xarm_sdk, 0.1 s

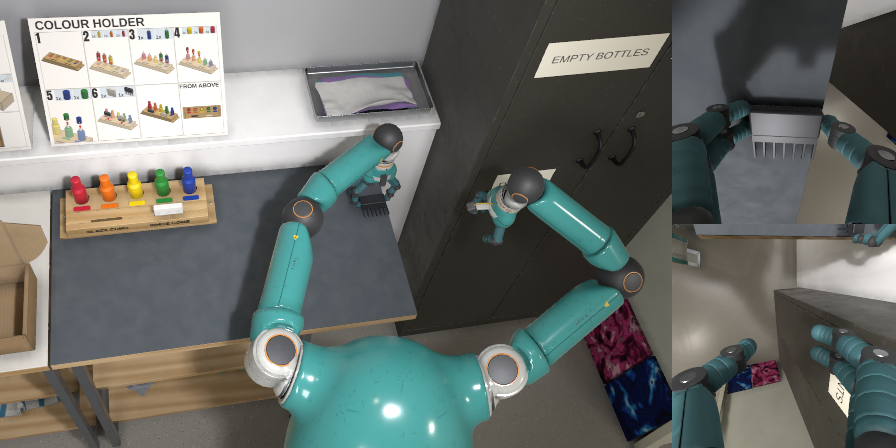R 451 -219 222, 25 6 -97, 94 22 26, 53, tips 0 -36 145, 12 34 147, -12 34 147. L 646 7 16, -4 1 -100, 24 -97 -2, 65, tips 0 42 145, 12 -40 146, -12 -39 146. Base. Camera -460 240 1526, 56 -8 -83, 3 -99 11
right.set_servo_cartesian([450.7, -219.5, 222.1, 165.2, -0.3, 103.1])
right.set_gripper_position(355)
right.move_thumb(0.0, -35.6, 145.3)
right.move_index(11.5, 34.1, 146.6)
right.move_middle(-11.5, 34.1, 146.6)
left.set_servo_cartesian([645.6, 7.4, 15.8, -178.7, 2.0, 14.1])
left.set_gripper_position(438)
left.move_thumb(0.0, 42.5, 145.4)
left.move_index(11.5, -39.9, 146.1)
left.move_middle(-11.5, -39.4, 146.5)
base.move(0.0, 0.0, 0.0)

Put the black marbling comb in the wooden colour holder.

right.set_servo_cartesian([450.9, -219.6, 222.0, 165.2, -0.3, 103.1])
right.set_gripper_position(359)
right.move_thumb(0.0, -35.1, 145.3)
right.move_index(11.5, 33.7, 146.7)
right.move_middle(-11.5, 33.6, 146.7)
left.set_servo_cartesian([645.3, 7.4, 18.5, -178.9, 2.1, 14.1])
left.set_gripper_position(337)
left.move_thumb(0.0, 29.2, 143.4)
left.move_index(11.5, -27.2, 145.1)
left.move_middle(-11.5, -26.6, 144.6)
base.move(0.2, 0.2, 0.0)
